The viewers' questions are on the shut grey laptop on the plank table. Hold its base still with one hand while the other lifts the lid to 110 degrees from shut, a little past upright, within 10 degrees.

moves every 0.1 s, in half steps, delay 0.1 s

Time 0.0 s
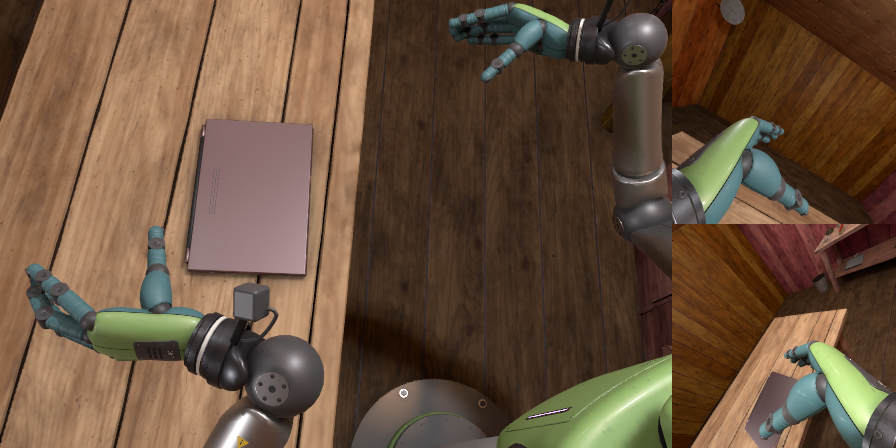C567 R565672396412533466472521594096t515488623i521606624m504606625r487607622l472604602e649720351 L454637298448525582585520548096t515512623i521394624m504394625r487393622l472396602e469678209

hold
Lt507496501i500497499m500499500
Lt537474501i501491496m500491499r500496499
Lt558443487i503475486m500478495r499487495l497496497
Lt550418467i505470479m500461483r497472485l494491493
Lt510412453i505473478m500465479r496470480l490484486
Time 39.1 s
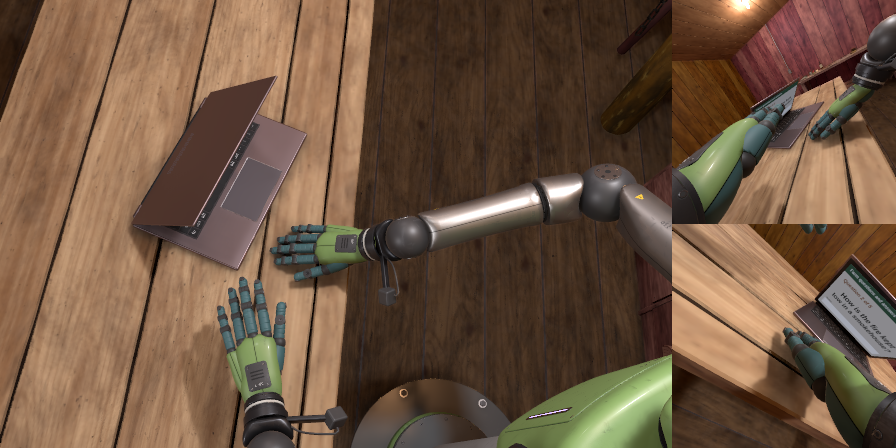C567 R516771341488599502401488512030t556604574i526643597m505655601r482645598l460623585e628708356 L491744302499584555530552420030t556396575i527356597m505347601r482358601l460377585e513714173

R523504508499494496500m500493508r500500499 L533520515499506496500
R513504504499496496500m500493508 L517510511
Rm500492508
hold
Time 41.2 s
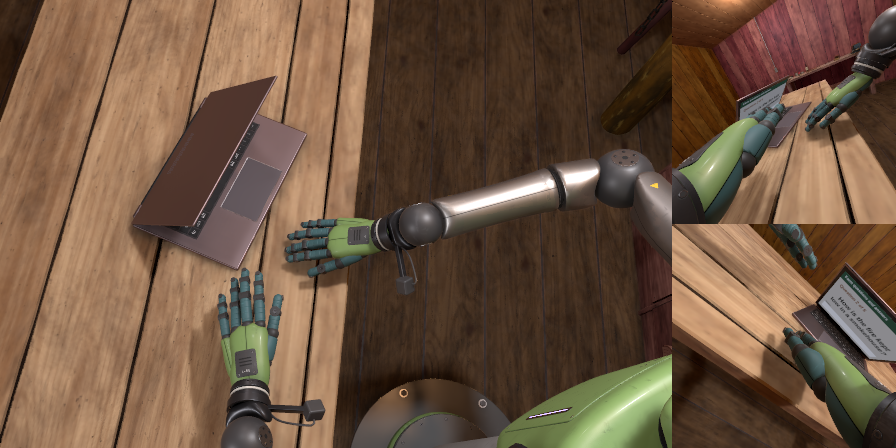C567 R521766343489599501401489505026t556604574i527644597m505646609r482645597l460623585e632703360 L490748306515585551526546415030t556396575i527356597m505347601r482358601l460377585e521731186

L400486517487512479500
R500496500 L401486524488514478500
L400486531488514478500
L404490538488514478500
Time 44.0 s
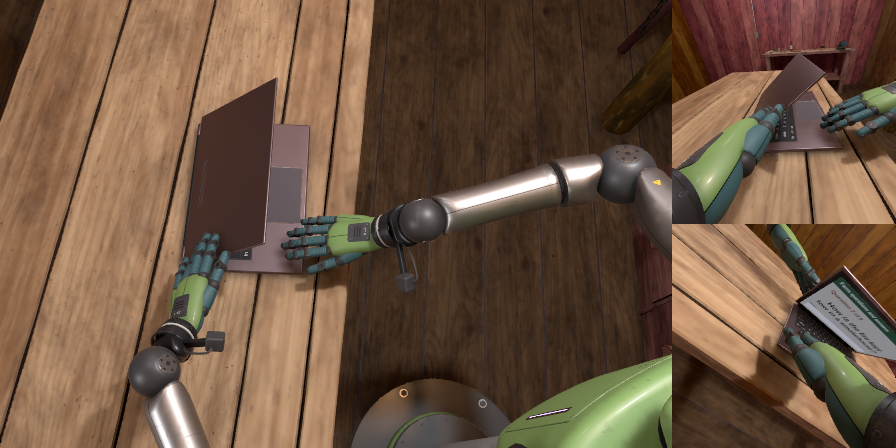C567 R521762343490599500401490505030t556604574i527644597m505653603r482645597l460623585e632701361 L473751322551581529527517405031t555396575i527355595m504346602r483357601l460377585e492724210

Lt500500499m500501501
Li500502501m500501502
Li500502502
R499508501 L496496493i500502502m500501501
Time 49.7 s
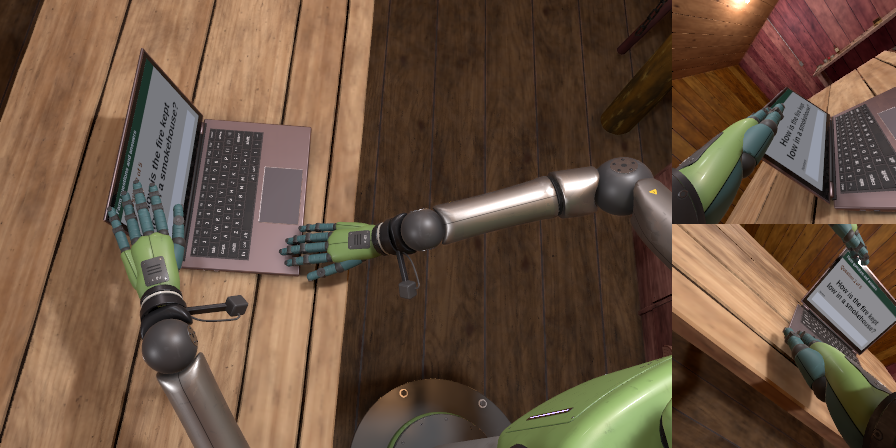C567 R520770342482598501402482502030t556604574i527643597m505654601r483644599l460623585e633707358 L447727335480584550527554420030t556396574i527357597m504346602r483358601l459372579e500734224

R510512501i499497503 L544494495
R507494501i499496504 L561494489l496503502
R511478503497502486500i500500499r500498502 L569498478l505501503
R518462501498502490500i501503496m500477517r500502499 L572506467l508500502
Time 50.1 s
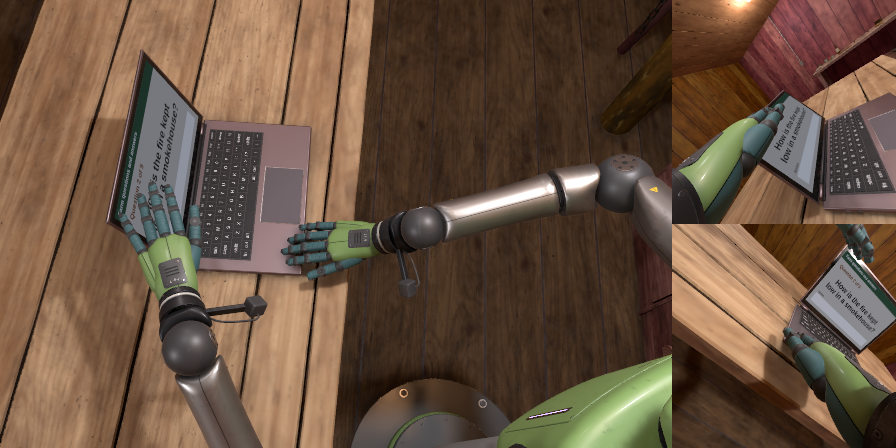C567 R520768342484599501401484502026t556604574i526640601m505649607r482639603l460623585e633705359 L455725334481585550530553421030t556396574i527357597m504346602r483358601l449378583e504737223

R534454502500500500500m500485510r501505496e533472521 L567512457
R547450504500500511500m500497502r501505495 L560516450l506499500
R554456505500502517500i500501499m500516489 L547516451e547510451
R554466505500504517500m500522482 L535514459
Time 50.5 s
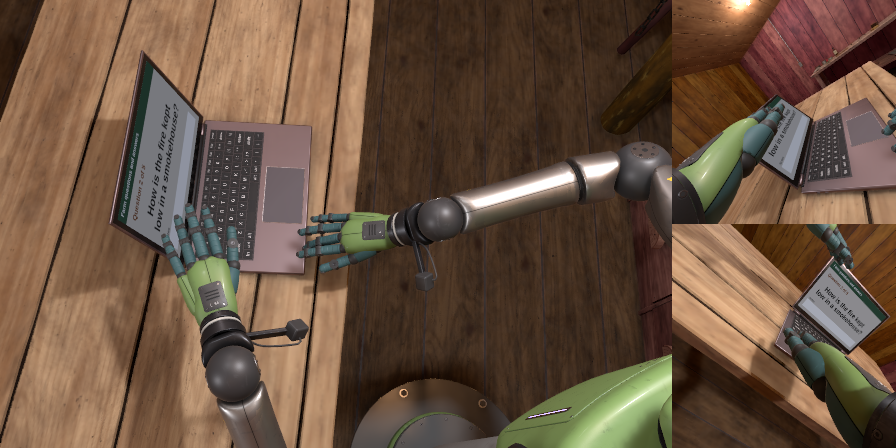C567 R527758343481598501402481503017t556604574i527643597m505629622r482643600l460623585e641701363 L470728325481585550530553421030t556396574i527357597m504346602r483357601l458377585e515741213

R542478502500504514500m500518484r500501499 L522510471
R530488498499504510500m500511489 L511504483
R517494500499504507500 L504504493
Rm500502498
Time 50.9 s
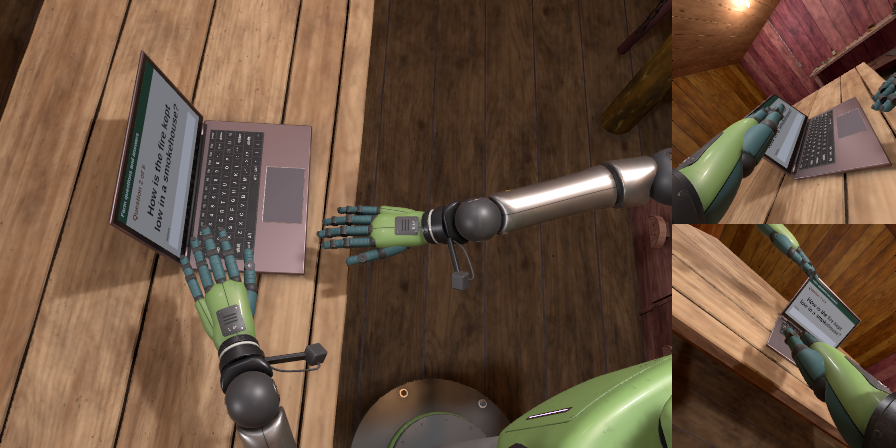C567 R536752343470595502405470506029t556604574i527643597m505652604r483645597l460623585e656704362 L476730318481585550530553421030t556396574i527357597m504346602r483357601l460377585e521741206

R499500501500500500500 L500500500
hold
hold
hold
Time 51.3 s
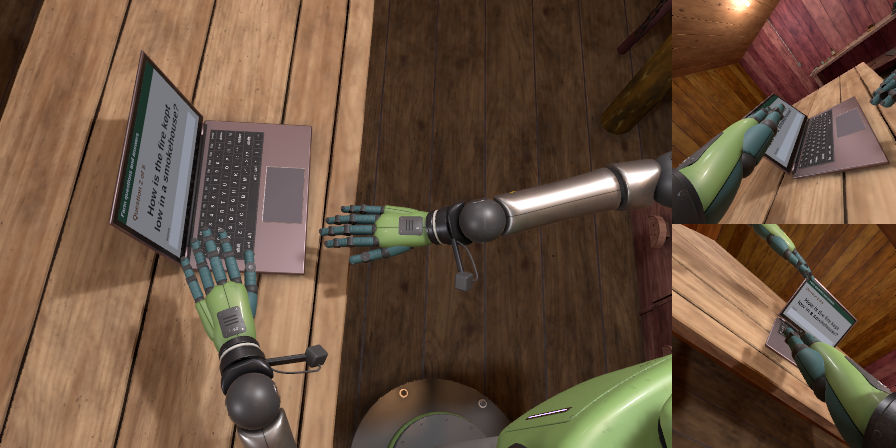C567 R536752343469595502405469506030t556604574i527643597m505653602r483645597l460623585e657705362 L476730318482585550530553421030t556396574i527357597m504346602r483357601l460377585e521741205

hold
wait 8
Lr500500499
hold
Lr500500499
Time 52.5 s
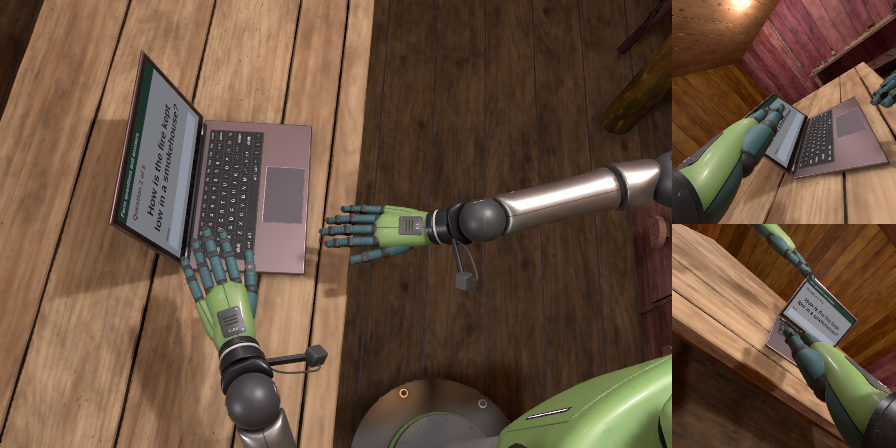C567 R536752343469595502405469506030t556604574i527643597m505653602r483645597l460623585e657705362 L476730318482585550530553421030t556396574i527357597m504346602r483359602l460377585e521741206

Lr499496495
hold
hold
Lr500496495
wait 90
Lr500500499
hold
Lr500500499
Lr499496495
hold
hold
Lr500496495
hold
hold
hold
hold
hold
hold
hold
hold
hold
hold
hold
hold
hold
hold
hold
hold
hold
hold
hold
hold
hold
hold
hold
hold
hold
hold
hold
hold
hold
hold
hold
hold
hold
hold
hold
hold
hold
done
